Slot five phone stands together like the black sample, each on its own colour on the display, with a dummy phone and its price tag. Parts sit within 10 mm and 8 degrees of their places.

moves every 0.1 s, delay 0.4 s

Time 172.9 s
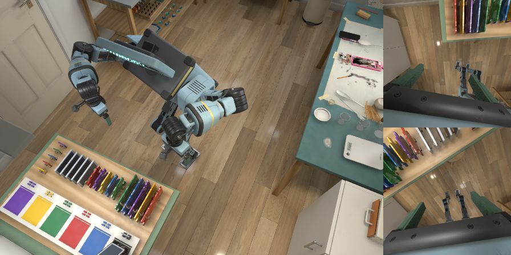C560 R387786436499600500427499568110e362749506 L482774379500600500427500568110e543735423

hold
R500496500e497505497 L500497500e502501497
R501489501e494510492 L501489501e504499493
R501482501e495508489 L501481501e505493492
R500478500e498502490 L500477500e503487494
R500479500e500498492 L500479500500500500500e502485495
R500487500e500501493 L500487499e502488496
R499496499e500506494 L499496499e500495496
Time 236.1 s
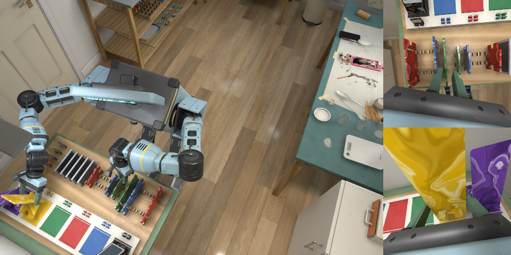C560 R308819343468567433410500543080e300776452 L418810364489596476425508566024e497746355

L507525509508491497500e499511495
L503521505
L500513502501499500500
L500506501
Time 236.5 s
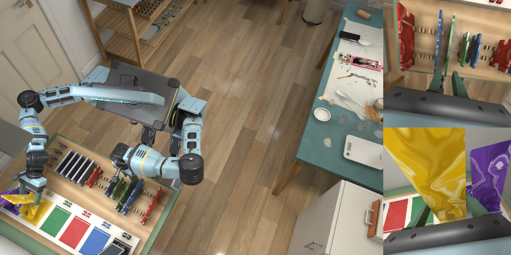C560 R308819343468567433410500543080e300776452 L423817370498600493413502550024e497750353

hold
hold
hold
R500500500
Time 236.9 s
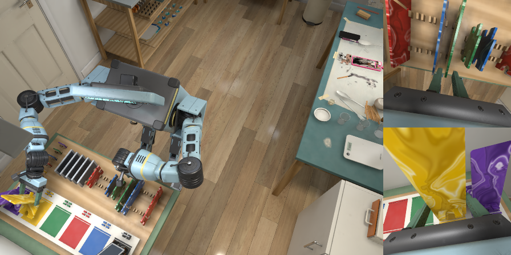C560 R308819343468567433410499543080e300776452 L424825372500600498411501545024e496755351

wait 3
R501510499504500498500 L500510500
R501521498508500496500e504498489 L500520501
R501524496509501495500 L500526501
R501520496508500495500 L499525501
R500516498508500496500 L500519501500500499500
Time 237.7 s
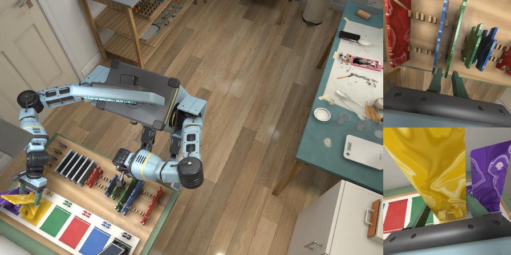C560 R308819343468567433410499543080e300776452 L424825372500600498411501545024e497755351

R499511498507500497500 L500511501500500499476
R499509498507500497500 L500504500
R499508498506500497500
R499505498504500498500
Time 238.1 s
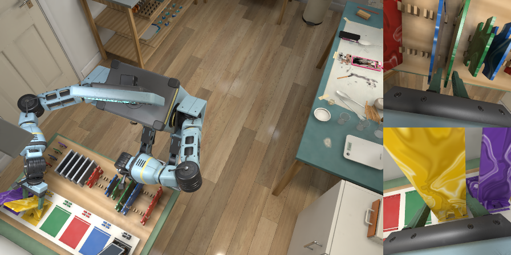C560 R308829341473578443410500543080e302776446 L424836373500600499411501545024e494760349

R500503499502500499517 L500499500
L500489500e503491502
L500476500e505485504
L500464500e507480506
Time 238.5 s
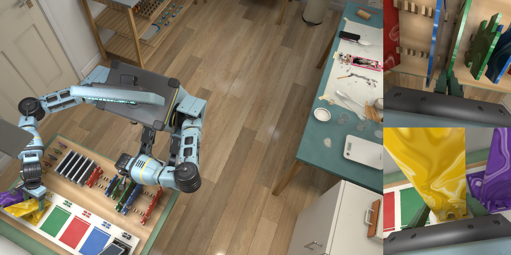C560 R308833340477584451410500543080e304777442 L424838373501600498411501545005e493762348

R500498502 L499456499500500501500e510479507
R503488507 L496454494501502503500e511482507
R507477512500499501500 L494458488503504504500e511489505
R514470511500495504500 L488467479504506507500e511499501
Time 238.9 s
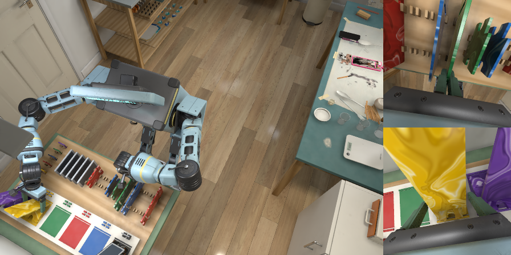C560 R308834340477585452410500543097e304777441 L424831373501600499411501545005e494758349

R519471507500491508500 L484479471506508510500e509510497
R522477500500488511500 L482485467507510512500e507515495
R522484495499486512500 L481485466506510512500
R521486492499485512500 L481485467506510512500
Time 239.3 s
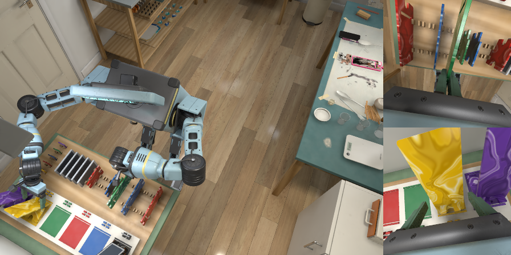C560 R310827344477584451409499542097e303774444 L422812369496600502413495549005e499751352

R521486492499486512500 L481485468506510512500
R522485492499486512500e506488493 L482485468506509512500
R522486493499485512500 L482485468506509512500
R522486493499485512500 L482484469506510512500
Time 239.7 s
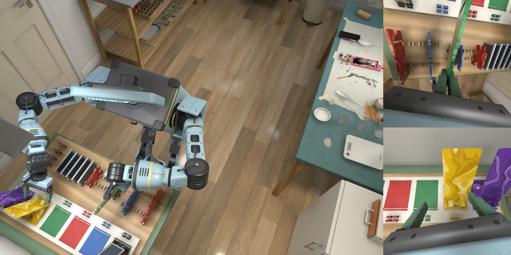C560 R320817343473579446404484524097e304770444 L414805355480597514423476559005e502757350

R522487493500486512500 L482485470506510511500
R521486493499486513500 L484486472505508510500e474505500
R522486493499486513500 L487488475504507509500e474503501
R523486493499486512500 L491492484503505506500e481502501
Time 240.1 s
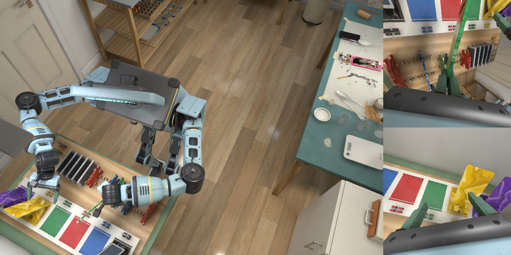C560 R329811340472573438406466503097e306765441 L405798341467590528439457566005e497763348

R523485492499485512500 L495496492502502503500e489501501
R523487493499485512500 L498498496500501502500e496501500
R522486493499486512500
R523485493499486512500
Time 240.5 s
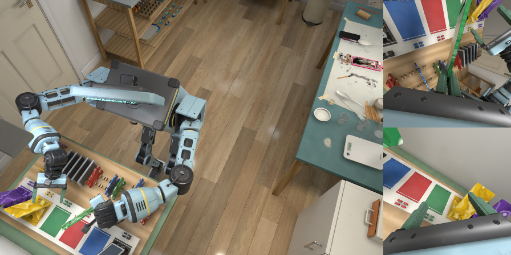C560 R339805337472567431416448484097e309762437 L399792330459582540454444569005e486767348

R523486493499485512500
R523486493499486512500e509487495
R523486493499486512500
R523486493499485512500
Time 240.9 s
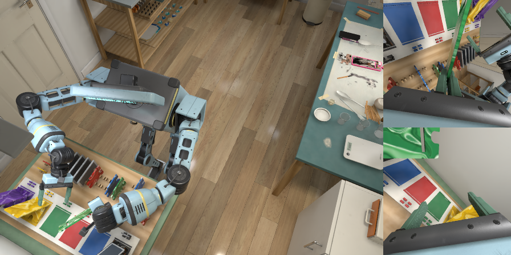C560 R349798333476561425433434468097e313757434 L398791328458581541457442569005e483767348

R523486494499485512500
R523486494499486512500
R523486493499486512500
R522487494499487512500e511488496
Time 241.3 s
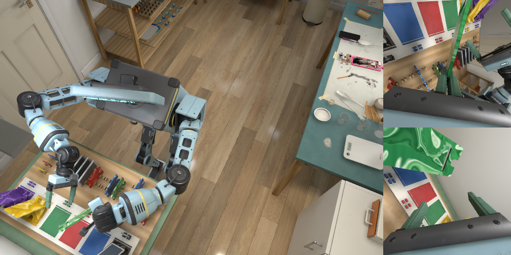C560 R359792330482556419455422456097e317752431 L398791328458581541457442569005e483767348

R520489495499488510500e510489497
R514492497500491507500
R506496498500496504500
R502498499
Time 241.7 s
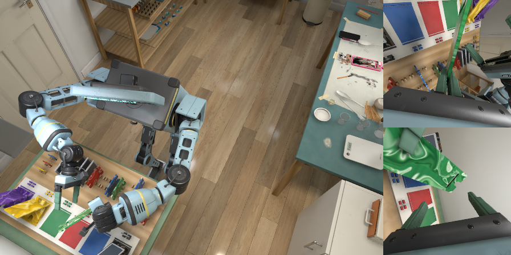C560 R369786327490552415481416450097e321749429 L398791328458581541456442569005e483767348

hold
hold
hold
hold
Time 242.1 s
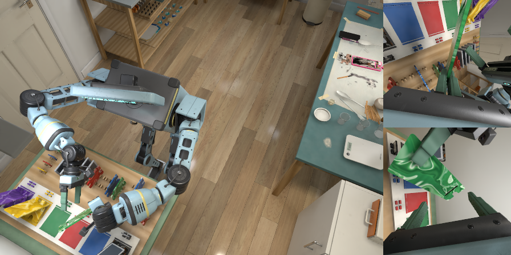C560 R374783326494551414494414449097e324745428 L398791328458581541456442569005e483767348

R501502497500497502500
R502504494499493505500
R503506492499490508500
R503506491499489510500
R504506490499488511500
R504507489499488511500
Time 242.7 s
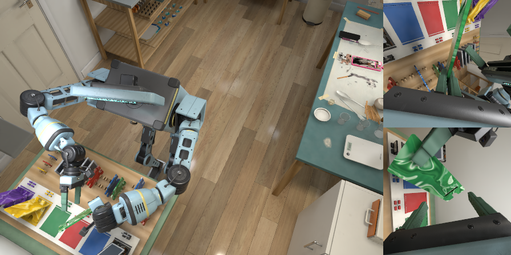C560 R375784325496551414498414449097e324745428 L398791328458581541456442569005e483767348

R504507490499487510500
R504507490499488510500
R504508489499489509500
R504508487499491507500e508499493
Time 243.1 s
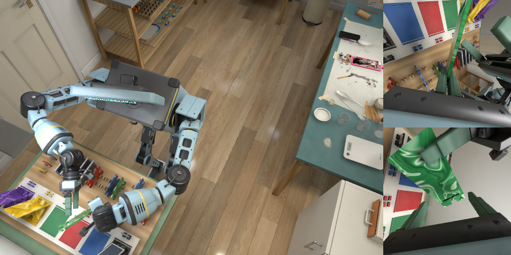C560 R376787321503549413520414452097e324747426 L398791328458581541456442569005e483767348

R503508487500495504500e509499492
R502506488
R501504493
hold
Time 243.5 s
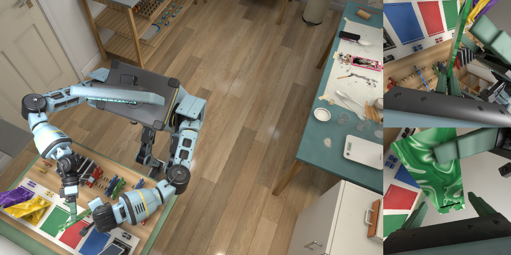C560 R378790316512549414540418459097e326748424 L398791328458581541456442569005e483767348

R500500500
R500500500500500501460
R500500500500500501460
R500500500500500500460
